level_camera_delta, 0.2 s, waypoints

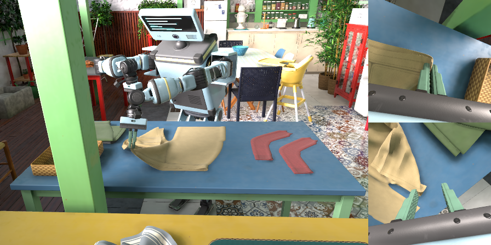R -269 488 1454, 11 99 -1, -73 9 68, 48. L -235 553 1084, -10 92 -38, -99 -12 -4, 3. Base. Camera 663, -1 38 92, 100 2 0

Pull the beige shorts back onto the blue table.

R526518461500527496500 L500500500500500500497 B500499500
